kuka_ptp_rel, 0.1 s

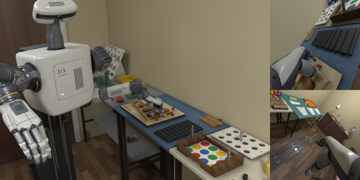R joints 35 80 -6 126 -103 89 -143, 444 -369 369, 0 0 -100, 100 0 0, 96, tips 15 -12 123, 21 106 124, 4 106 125, -13 107 122, -28 104 102. L joints -41 3 55 130 33 -62 0, 201 523 53, 4 6 -100, -79 -61 -7, 10, tips 14 -29 124, 15 -65 125, 7 -43 72, -10 -39 64, -22 -39 58. Torso joints 728. Base. Camera 1075 -665 751, -62 71 -34, 76 65 -5

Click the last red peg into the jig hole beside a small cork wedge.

R: PTP_REL {A1 0.28, A2 -0.22, A3 -0.24, A4 -0.03, A5 -0.14, A6 0.18, A7 -0.01}
L: PTP_REL {A1 0.95, A2 5.56, A3 -1.58, A4 -2.58, A5 -0.05, A6 -0.48, A7 -1.04}
L: GRIP(10.2)
